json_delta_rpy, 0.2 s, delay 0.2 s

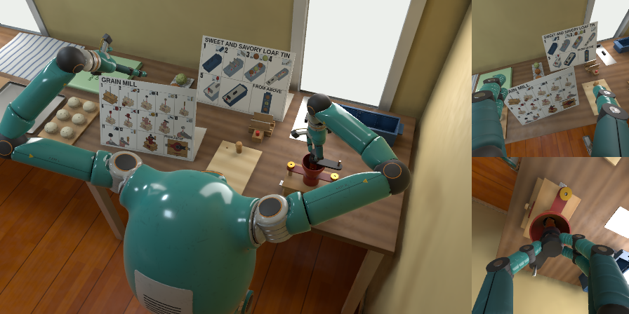R 410 -267 234, 6 -4 -100, 87 49 3, 25, tips 0 -20 145, 12 21 146, -12 23 146. L 341 366 512, 79 -7 -61, -22 -96 -18, 126, tips 0 75 145, 12 -74 147, -12 -74 147. Base. Camera -520 -388 1338, 58 26 -77, 36 -93 -4

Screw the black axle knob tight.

{"right": {"position": {"x": -0.2, "y": 1.2, "z": 0.0}, "rotation": {"roll": -0.1, "pitch": 0.4, "yaw": -20.5}, "grip": 0.08}}
